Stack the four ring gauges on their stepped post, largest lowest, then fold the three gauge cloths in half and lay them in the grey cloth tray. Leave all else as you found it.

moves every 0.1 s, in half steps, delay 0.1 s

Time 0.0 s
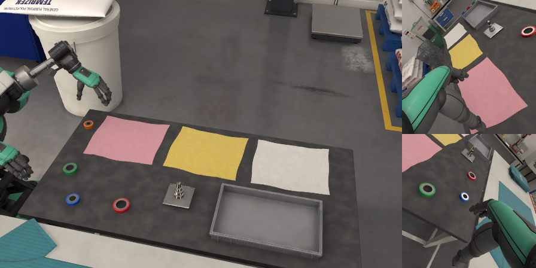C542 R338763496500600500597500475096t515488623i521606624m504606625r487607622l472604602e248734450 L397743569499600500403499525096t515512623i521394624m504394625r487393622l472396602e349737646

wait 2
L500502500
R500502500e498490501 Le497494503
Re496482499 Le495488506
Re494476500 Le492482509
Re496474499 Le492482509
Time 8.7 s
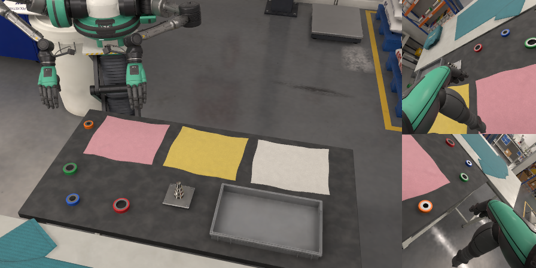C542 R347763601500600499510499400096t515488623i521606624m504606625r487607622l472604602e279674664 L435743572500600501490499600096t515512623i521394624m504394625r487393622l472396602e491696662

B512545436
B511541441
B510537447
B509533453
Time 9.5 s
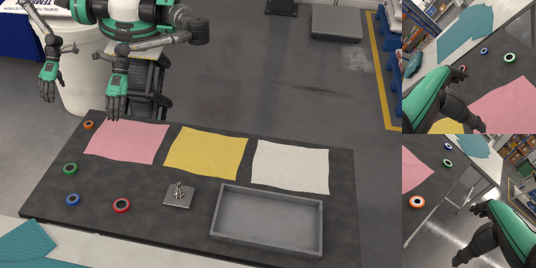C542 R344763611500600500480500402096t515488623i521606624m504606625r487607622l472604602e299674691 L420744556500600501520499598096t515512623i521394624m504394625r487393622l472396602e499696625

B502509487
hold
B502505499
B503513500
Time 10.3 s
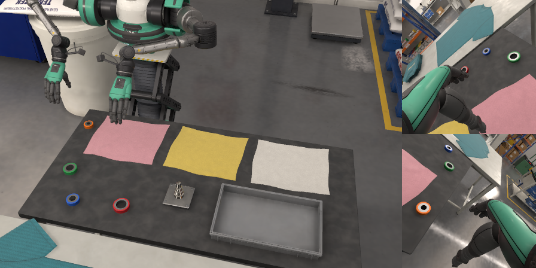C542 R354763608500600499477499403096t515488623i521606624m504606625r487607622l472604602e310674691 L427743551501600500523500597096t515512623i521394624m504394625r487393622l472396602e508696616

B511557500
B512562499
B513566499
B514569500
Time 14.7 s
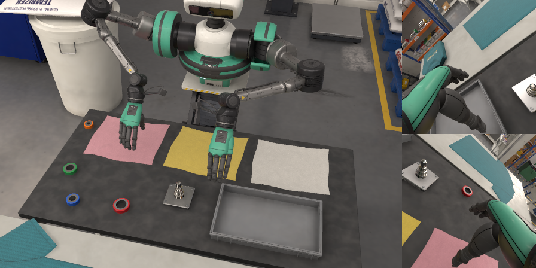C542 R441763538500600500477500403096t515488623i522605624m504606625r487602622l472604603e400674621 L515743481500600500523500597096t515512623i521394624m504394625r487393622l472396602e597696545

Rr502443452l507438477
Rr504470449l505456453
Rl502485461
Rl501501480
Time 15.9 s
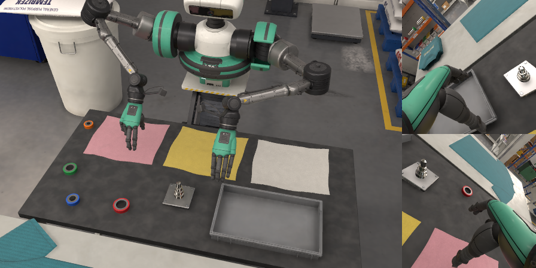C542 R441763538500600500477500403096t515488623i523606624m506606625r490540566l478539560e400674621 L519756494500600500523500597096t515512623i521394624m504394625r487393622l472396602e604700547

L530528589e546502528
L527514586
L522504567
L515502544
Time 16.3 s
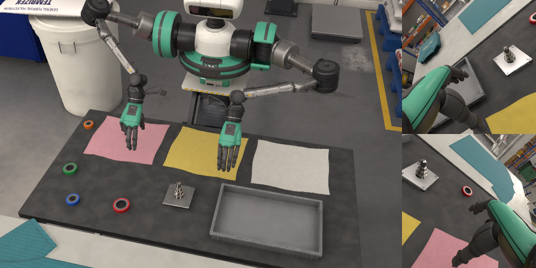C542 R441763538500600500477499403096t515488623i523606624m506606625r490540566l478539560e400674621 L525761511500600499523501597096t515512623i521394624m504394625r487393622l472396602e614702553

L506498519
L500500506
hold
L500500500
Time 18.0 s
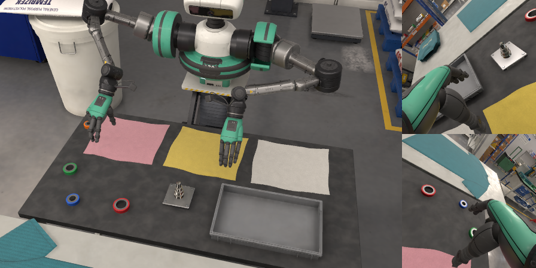C542 R411752535497599490457490410096t515488623i523606624m506606625r490540566l478539560e394683641 L526761515500600500523500597096t515512623i521394624m504394625r487393622l472396602e616703555

R431498506495512491500e487576533
R444508502497508488500e490584522
R458520493497506484500e493586510
R473534485496504480500e497584497
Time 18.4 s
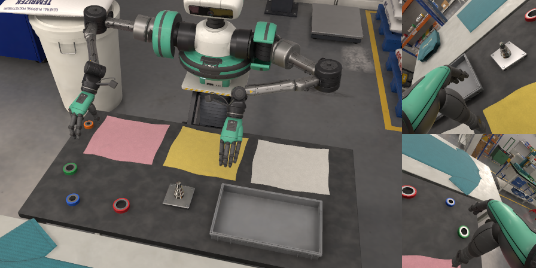C542 R394751536504599486448490415096t515488623i523606624m506606625r490540566l478539560e391699648 L526761515500600500523500597096t515512623i521394624m504394625r487393622l472396602e616703555

R488546474498504480500
R508548462498500480500e502578464
R527550448500494479500e502542451
R536544439501492481500e505532438
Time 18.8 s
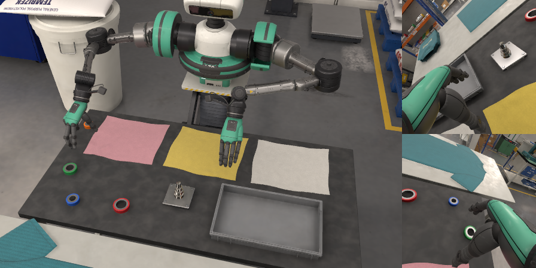C542 R392760531519597485446497416096t515488623i523606624m506606625r490540566l478539560e391720644 L526761515500600500523500597096t515512623i521394624m504394625r487393622l472396602e616703555

R555548432503490482500e511546430
R563540430503490489500e514534421
R570532425504488493500e517522416
R574522424503486497500e520510413
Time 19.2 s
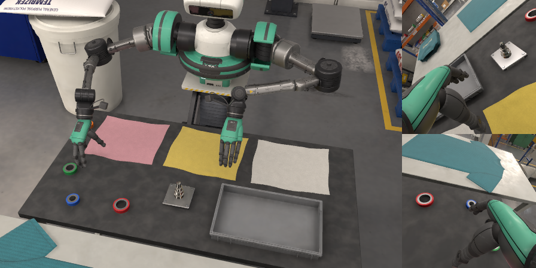C542 R402769518531594489452506413096t515488623i523606624m506606625r490540566l478539560e393727630 L526761515500600500523500597096t515512623i521394624m504394625r487393622l472396602e616703555

R575512428503484503500e523498414
R572502431504484507500e525486416
R564492435503484512500e526476419
R558486441503486516500e527470428
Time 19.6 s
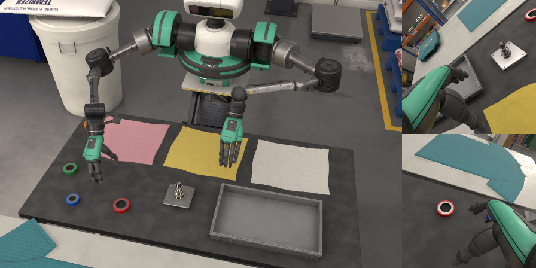C542 R415773505533594495461509408096t515488623i523606624m506606625r490540566l478539560e398727612 L526761515500600500523500597096t515512623i521394624m504394625r487393622l472396602e616703555

R549480446501486518500e528464433
R538474451500488521500e528460440
R529470456500490521500e527458448
R522470462499492519500e525458457
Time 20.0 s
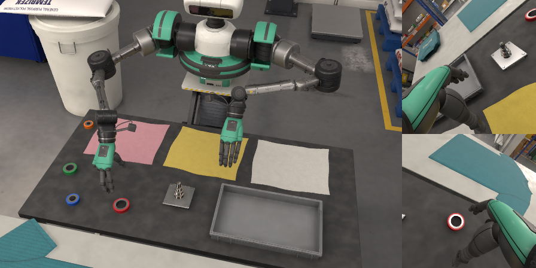C542 R426770492522597500470507405096t515488623i523606624m506606625r490540566l478539560e404720597 L526761515500600500523500597096t515512623i521394624m504394625r487393622l472396602e616703555

R515470466499494519500e525460464
R511468472497494518500e521464471
R506474477498496515500e519470478
R503476482498498513500e515476481
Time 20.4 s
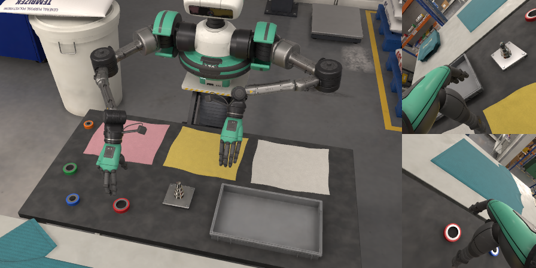C542 R430763484507600501475503403096t515488623i523606624m506606625r490540566l478539560e409712589 L526761515500600500523500597096t515512623i521394624m504394625r487393622l472396602e616703555

R500482487498498509500e511482488
R500492494499498504500
R499494498
hold
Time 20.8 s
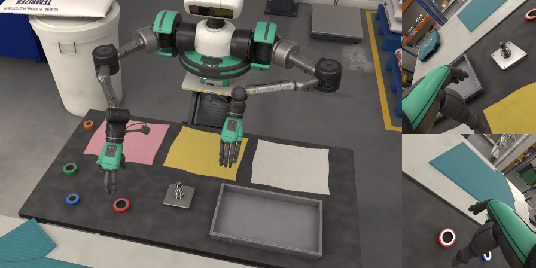C542 R430759481501600500477500403096t515488623i523606624m506606625r490540566l478539560e412708586 L526761515500600500523500597096t515512623i521394624m504394625r487393622l472396602e616703555

hold
hold
R500512500t500505501i500492501m500495500
R501524502t500510501i500487501m500489500
R501532502t500508501i500493500m500488500
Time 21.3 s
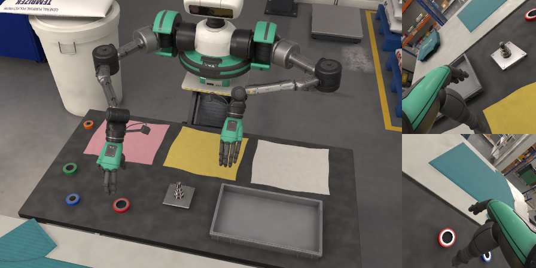C542 R430760481500600500477500403096t515489623i523603625m506605625r490540566l478539560e411708586 L526761515500600500523500597096t515512623i521394624m504394625r487393622l472396602e616703555

R500532500t500506500i501496500m500495500
R500532500t500501500i500499500
R500530500t500507501i500495501m500498500r500500499l500500499
R501530502t500503500i500499500r499500500
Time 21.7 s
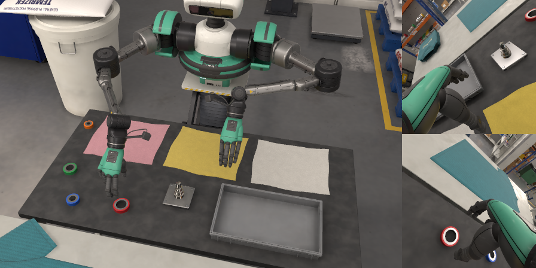C542 R430767481500600500477500403081t515498624i524594625m506595625r490540566l478539560e412711586 L526761515500600500523500597096t515512623i521394624m504394625r487393622l472396602e616703555

R501532502t500506500i500498500m500497500r500500499
R500530500t500513500i500494500m500494500r500500498l501500498
R500530500t500498500i500501500m501500500r500500501l501500500
R501532502
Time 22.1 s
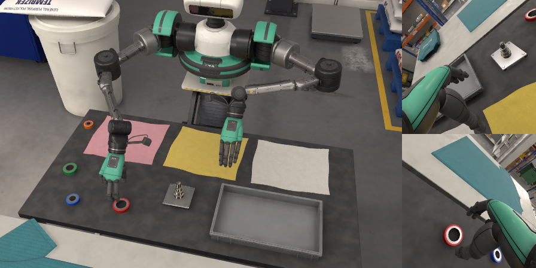C542 R430773481500600500476500403068t515507625i523589626m506591625r490540565l478539559e412714586 L526761515500600500523500597096t515512623i521394624m504394625r487393622l472396602e616703555

R501530502e503506497
R501530502m500501500
R500530500t500501500i500498500m500497500
R500536500t500504500i500496500m500495500
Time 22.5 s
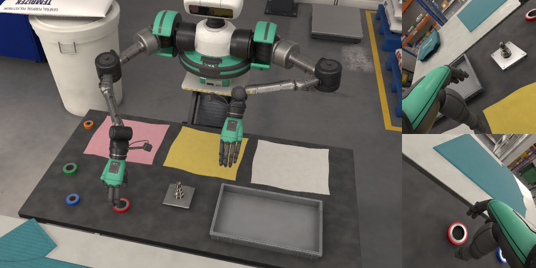C542 R430780481500600500476500403076t515501625i524592626m507592625r490540566l479539559e413716585 L526761515500600500523500597096t515512623i521394624m504394625r487393622l472396602e616703555

R500538500i500496500m500495500
R500538500t500504500i500496500m500495500
R501536502t500503500i500496500m500495500
R502522499t500503500i500496500m500495500
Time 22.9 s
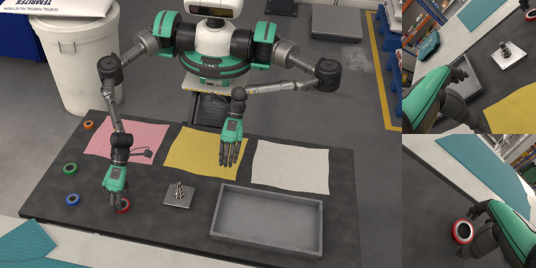C542 R430788481500600500476500403067t515505625i524588626m507587625r490540566l479539559e415720585 L526761515500600500523500597096t515512623i521394624m504394625r487393622l472396602e616703555

Rt500503500i500496500m500495500
R501504502t500504500i500496500m499500500
Ri500495500m500501500
Rt500504500i500501500
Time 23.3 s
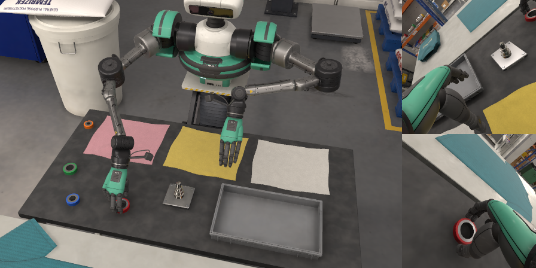C542 R430790481500600499476499403059t515509625i524583626m506583625r490540566l479539559e415721585 L526761515500600500523500597096t515512623i521394624m504394625r487393622l472396602e616703555

Rt500504500i500501500
Rt500504500
Rt500504500m500500501
Rt500504500i500501500
Rt500504500
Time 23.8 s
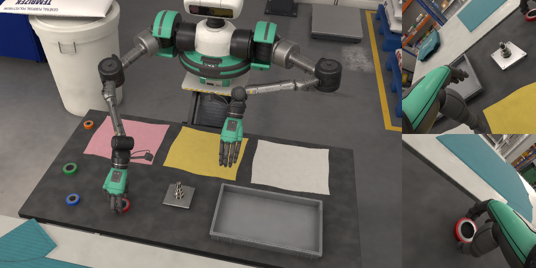C542 R430791481500600500476500403055t515515625i524585626m506587626r490540566l479539559e415721585 L526761515500600500523500597096t515512623i521394624m504394625r487393622l472396602e616703555

Rm500500499
Rt500505499i500496500m500496499r500500499
Rt500513498i499491500m500491499r500500497l500500498
Rt501520495i499488499m500488498
Rt501519496r500500497l501500497
Rt501520496i499488499m500488498r500500497
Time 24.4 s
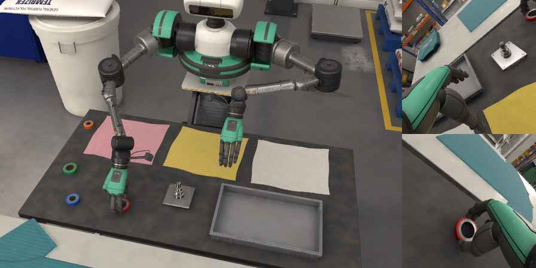C542 R430791481500600500476500403051t516519624i524583626m506586625r490540564l479539557e415721585 L526761515500600500523500597096t515512623i521394624m504394625r487393622l472396602e616703555

Rr500500497l501501498
R499500502t500514497i499491499m500490499r500500497l500500498
R501484502t500516497i499491499m500490499l500500498
R507462504t501517496i499490499m500489499r500501497l500500498
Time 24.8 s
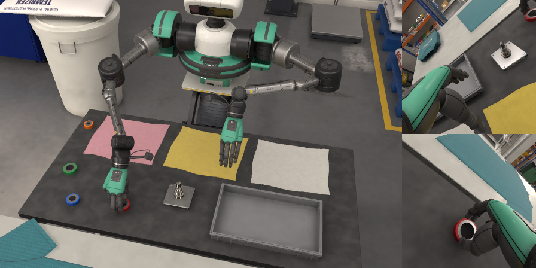C542 R430790481500600500476500403045t516522624i524581625m506584625r490540560l479540554e415721585 L526761515500600500523500597096t515512623i521394624m504394625r487393622l472396602e616703555

R529438506498500501500t502520495i499490499m500489498l500501498e488468503
R554432513t501512497i500491499m500491499r500501498
R576436517t500508498i500492499m500493499r500501498l500501499
R570456517t498488505i501500501m500500502r500499508l500499507
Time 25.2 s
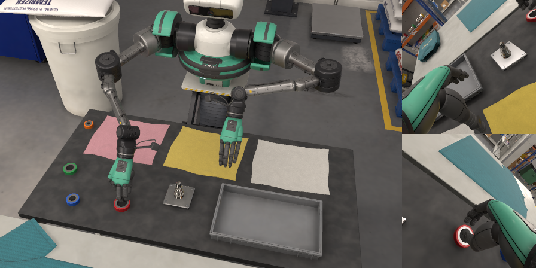C542 R438778483500600499476499403011t517543619i523568624m506570623r490541557l478541552e413716585 L526761515500600500523500597096t515512623i521394624m504394625r487393622l472396602e616703555

R538480508t498488505i501500501m500499502r500499509
R509496502t499492504i500499501m500498502
Rt500501501i500497500m500496500
Rt500504500i500496500m500495500
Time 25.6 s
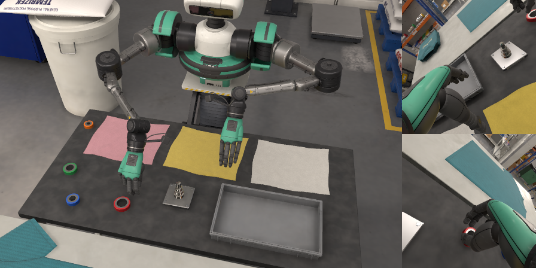C542 R445774484500600500476500403020t515533624i524566625m506568625r490540565l478539559e414714584 L526761515500600500523500597096t515512623i521394624m504394625r487393622l472396602e616703555

Rt500504500i500496500m500495500
Rt500504500i500496500m500495500
Rt500503500i500496500m500495500
Rt500504500i500496500m500495500
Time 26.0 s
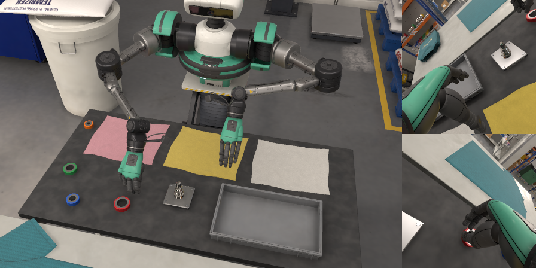C542 R445774484500600500476500403008t515538624i524561625m506561625r490540566l478539559e414714584 L526761515500600500523500597096t515512623i521394624m504394625r487393622l472396602e616703555

Rt500504500i500496500m500495500
Rt500504500i500496500m500495500
R496498501t500492500i500504500m500504500
R489498499t500485500i500510500m500512500
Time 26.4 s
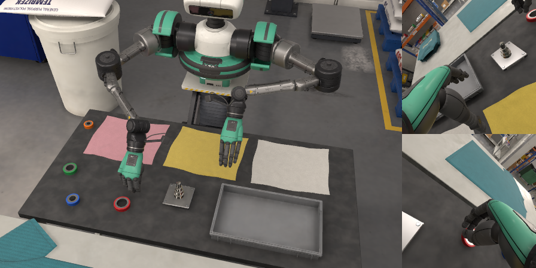C542 R445774484500600500476500403000t515542624i524557625m506555625r490540566l478539559e414714584 L526761515500600500523500597096t515512623i521394624m504394625r487393622l472396602e616703555

R480498497t500481500i500515500m500517500
R479498498t500481500i500517500m500517500
R477500498t500482500i500517500m500517500
R472504498t500482500i500517500m500517500
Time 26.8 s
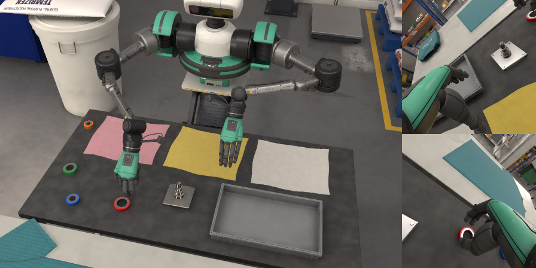C542 R441773484500600500476500403041t515519625i524575625m506575625r490540566l478539559e413714585 L526761515500600500523500597096t515512623i521394624m504394625r487393622l472396602e616703555

R468508497t500485500i500514500m500514500
R466508497i500509500
R470508496
R476508497
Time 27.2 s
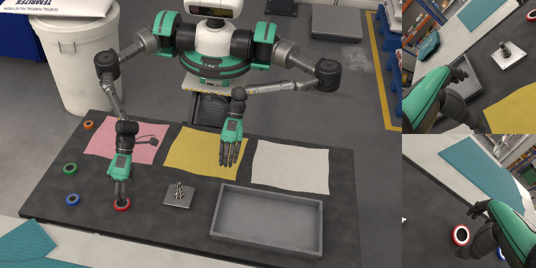C542 R435775483500600500476500403074t515502625i524592625m506591625r490540566l478539559e412715586 L526761515500600500523500597096t515512623i521394624m504394625r487393622l472396602e616703555

R483508499
R485508500
R487508500
hold
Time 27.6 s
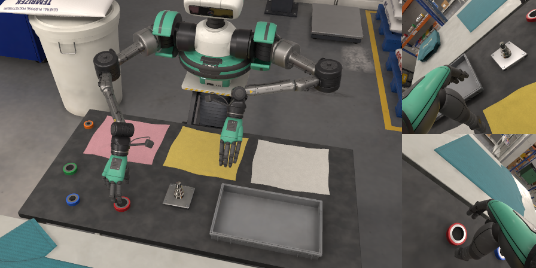C542 R431777483500600500476500403076t515501625i524592625m506592625r490540566l478539559e411715587 L526761515500600500523500597096t515512623i521394624m504394625r487393622l472396602e616703555

hold
R500500500
hold
R499508498
R499526496
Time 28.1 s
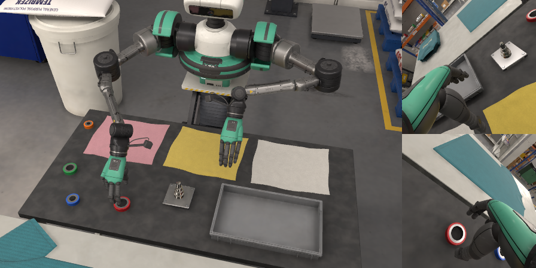C542 R430778483500600500476500403076t515501625i524592625m506592625r490540566l478539559e411716587 L526761515500600500523500597096t515512623i521394624m504394625r487393622l472396602e616703555

R497544497t500504500i500495500m500496500
R497550497m500495500e510516493
R499548498t500504500i500495500m500495500
R499542498t500504500i500495500m500495500
